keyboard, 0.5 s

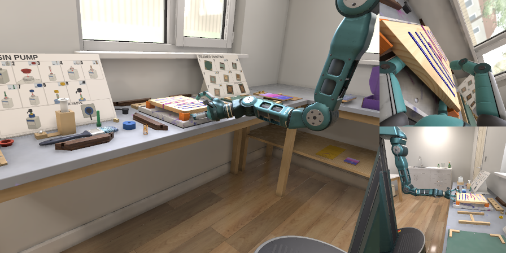R 47 254 1114, -68 -2 73, 64 -50 58, 100, tips 0 -74 152, 22 13 147, -65 37 153. Base. Camera 1086, 1 31 95, 100 -5 0

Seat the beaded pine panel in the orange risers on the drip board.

> d32 r3 s33 k2 l1 x1
